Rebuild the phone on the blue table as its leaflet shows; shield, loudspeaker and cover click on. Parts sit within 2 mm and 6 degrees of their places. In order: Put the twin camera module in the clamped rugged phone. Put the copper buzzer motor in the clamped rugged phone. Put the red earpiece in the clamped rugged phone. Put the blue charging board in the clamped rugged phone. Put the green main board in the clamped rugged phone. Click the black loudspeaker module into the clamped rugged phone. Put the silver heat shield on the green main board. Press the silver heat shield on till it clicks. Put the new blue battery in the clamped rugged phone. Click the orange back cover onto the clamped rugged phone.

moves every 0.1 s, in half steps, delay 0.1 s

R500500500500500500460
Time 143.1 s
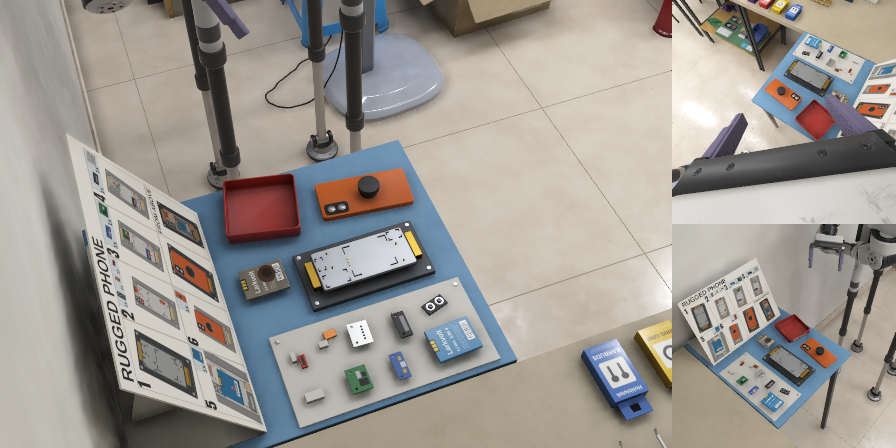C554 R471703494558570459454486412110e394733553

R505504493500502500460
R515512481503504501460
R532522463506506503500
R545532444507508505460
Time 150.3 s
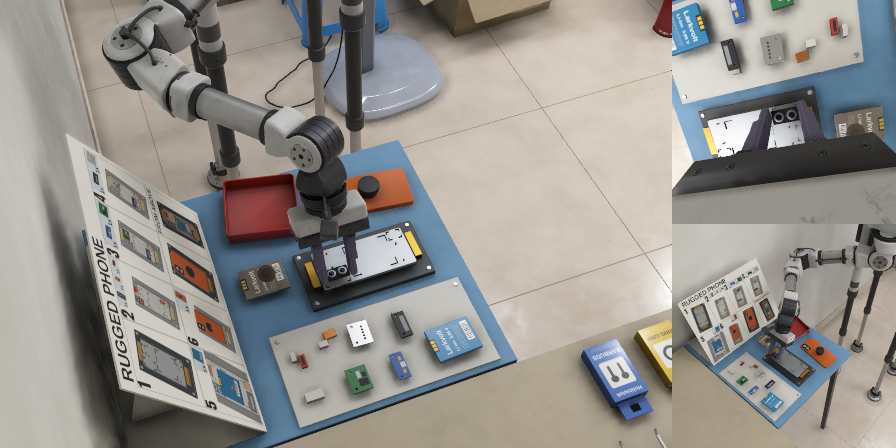C554 R497772421511594466406499467037e419724497

R500514500
R500512500
R500510500
R500508500
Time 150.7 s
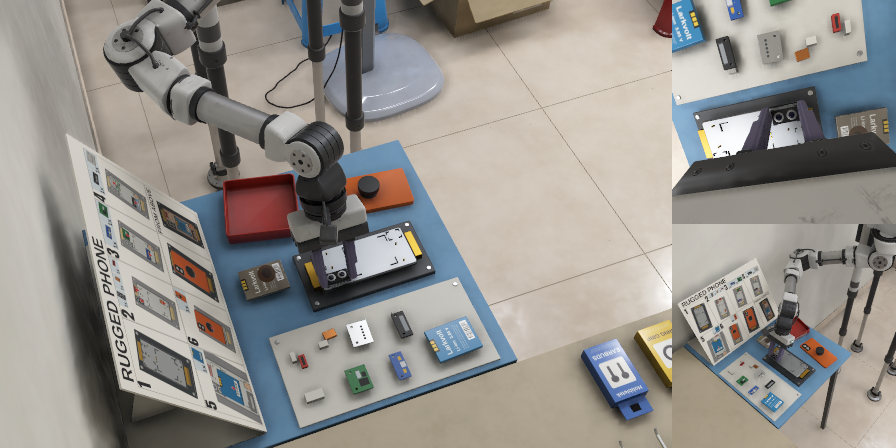C554 R497775421511594466406499467037e420726497

hold
hold
R500500500
hold
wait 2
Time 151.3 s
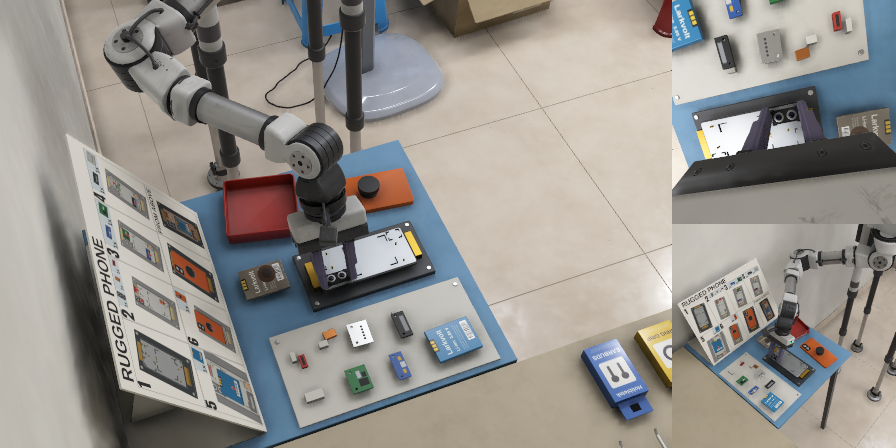C554 R497775421511594466406499467037e419726497

R500500500500500500510
R500500500500500500504
hold
hold
hold
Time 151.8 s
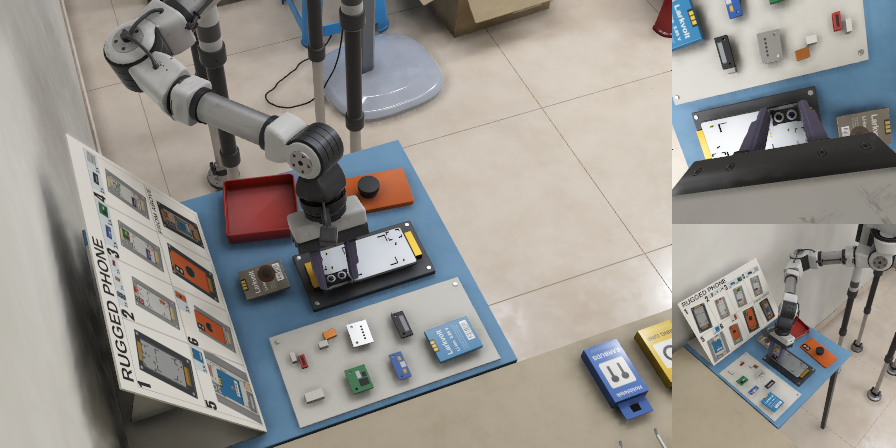C554 R497775421511594466406499467041e419726497

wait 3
R500488500500498500500
R501476497500494500500
R500464491500486500500
R501464484500474500485
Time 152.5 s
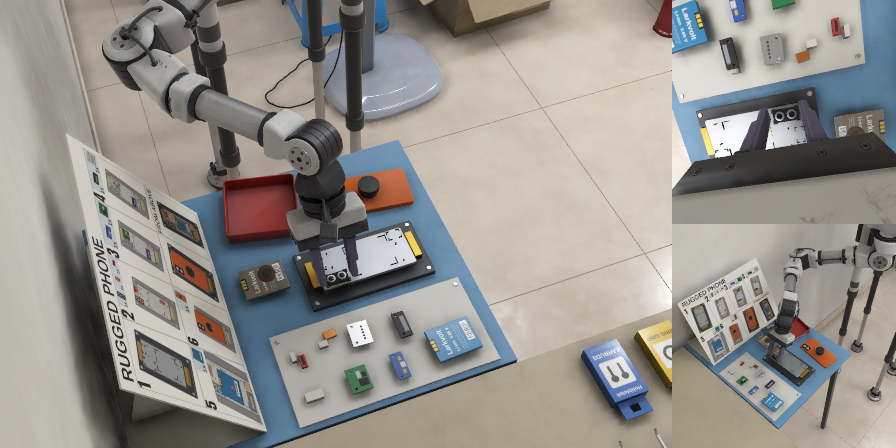C554 R497772421512594467407499464041e419724497

R500474479500456500500
R501486477500440500500
R499496473500432500500
R499500469500430500500
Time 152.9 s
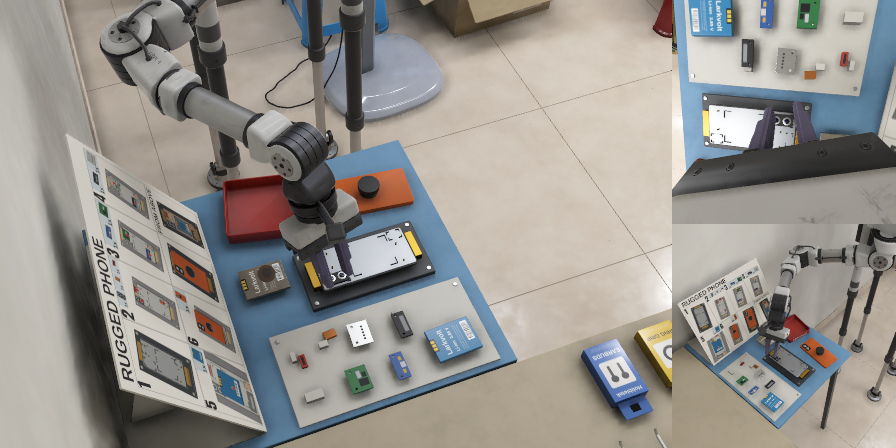C554 R497767417522594473423500436026e419721496

R498500467500430500500
R498500467500430500500
R496500466499430503500
R496502466498430501500
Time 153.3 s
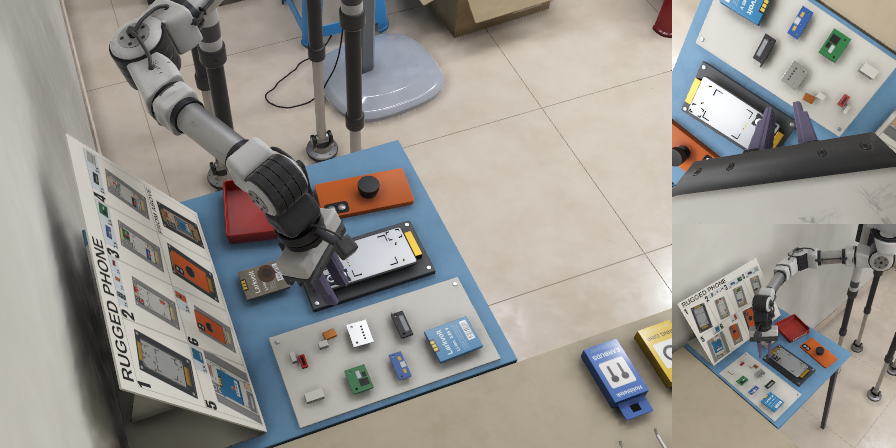C554 R497767409533594489469500405026e426720490

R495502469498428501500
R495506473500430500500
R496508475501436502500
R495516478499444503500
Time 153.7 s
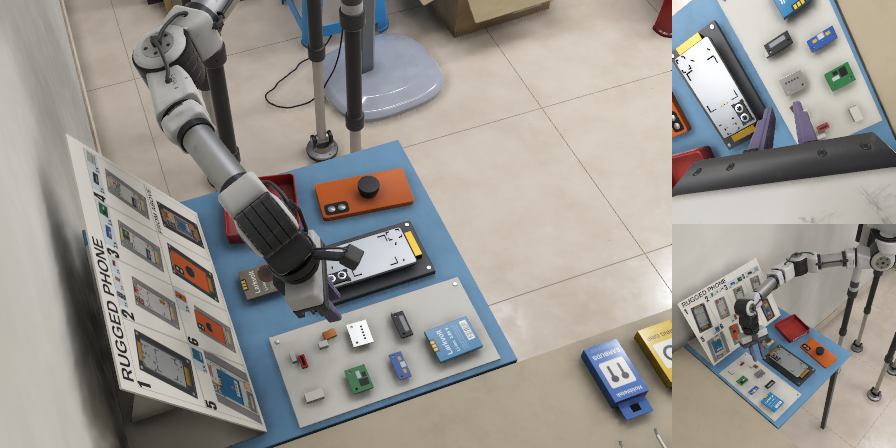C554 R496768404534594506516501401026e438718482

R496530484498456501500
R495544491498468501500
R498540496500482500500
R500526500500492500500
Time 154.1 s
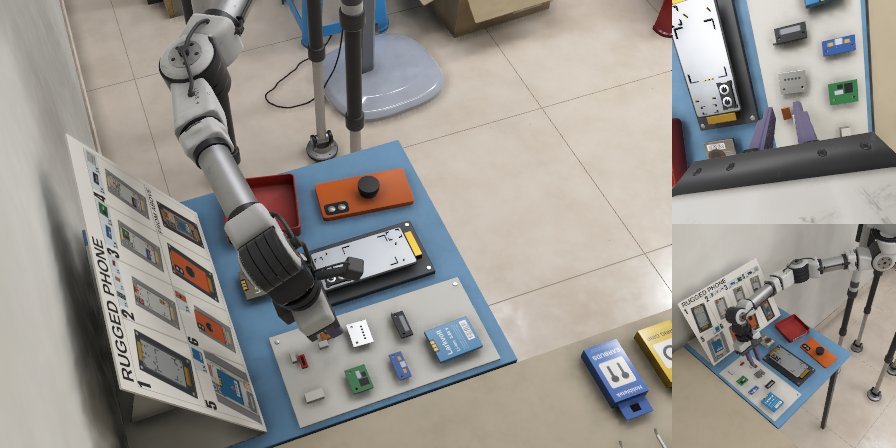C554 R495775402532594514539501408026e446719479

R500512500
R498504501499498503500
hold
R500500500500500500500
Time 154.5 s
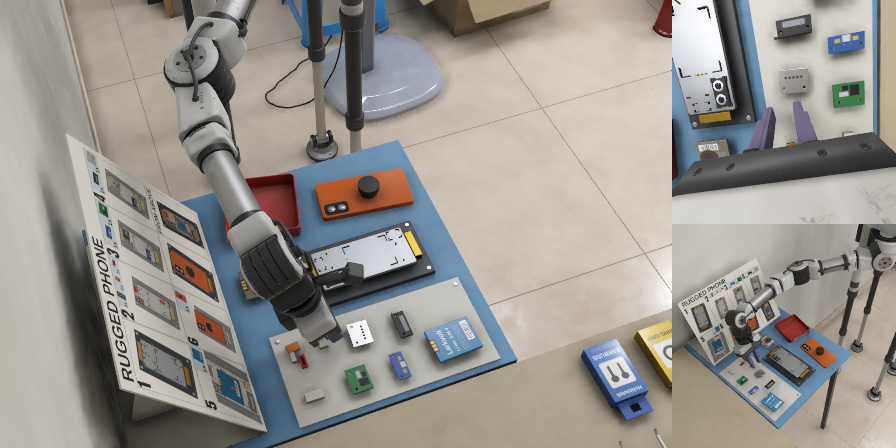C554 R495777402531594515541501409026e447719479

hold
R500492500
R500476500
R498460510501502497500
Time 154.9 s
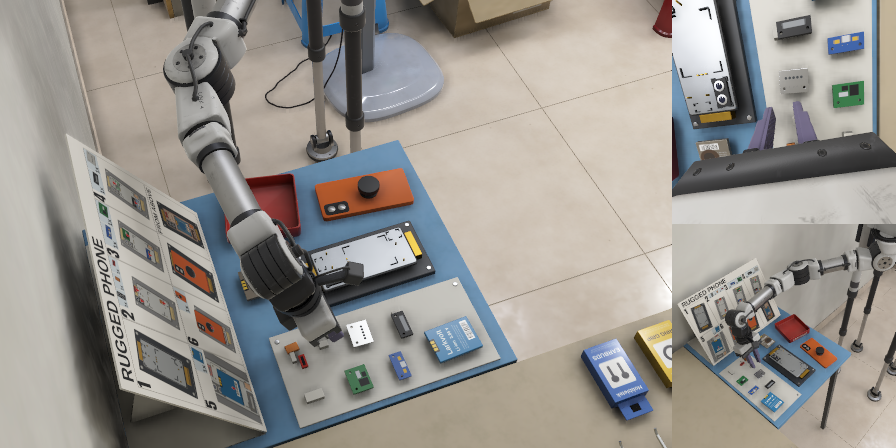C554 R495775402531594515541501409026e446719479

R492450532502504495500
R486456559504508491506
R480474585506510486500e406530557
R480494590508510485500e412544565
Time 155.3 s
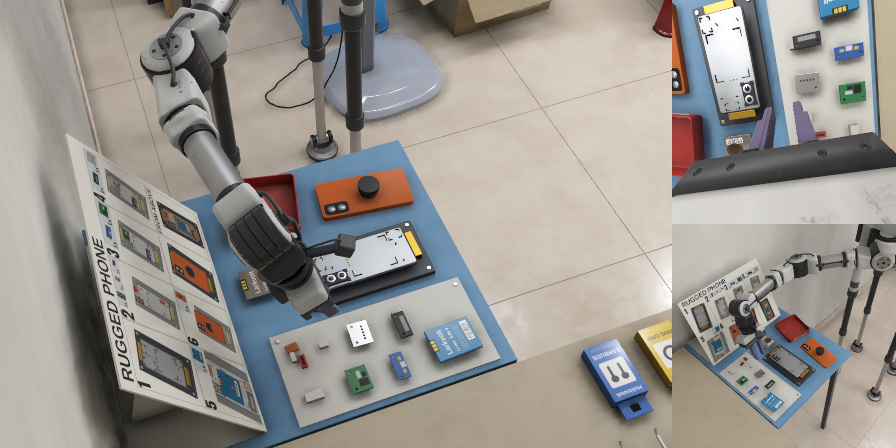C554 R493767412537592515536500407027e433719486

R483506575506508486500
R491510548503506489500
R496516522
R499514507
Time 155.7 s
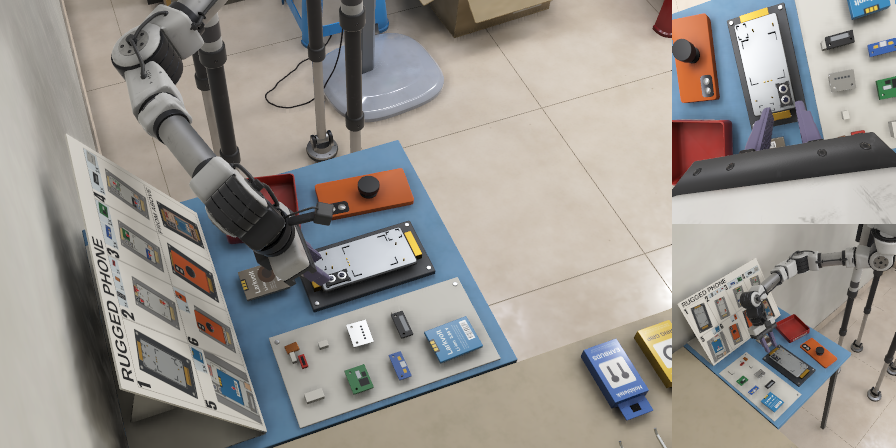C554 R490768423544589515532500405032e423725494

hold
R500502500502500499500
hold
hold
